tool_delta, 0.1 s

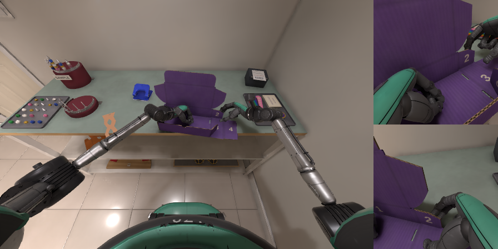R 181 476 426, -69 72 7, 17 7 98, 46, tips 15 16 124, 24 77 125, 6 78 125, -10 40 66, -22 39 60. L 18 504 409, 49 87 -8, -37 12 -92, 0, tips 16 -42 123, 24 -51 125, 5 -48 121, -10 -41 60, -21 -40 55. Base. Head 0 46. Camera 1302, 0 79 61, 100 0 0

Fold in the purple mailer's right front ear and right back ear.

R498481505500498495501t500500500i500500500m500500500r499500500l500499500 L492506513498500499500t501497499i500502500m499498503r500500500l501500500 B500500500 E500500
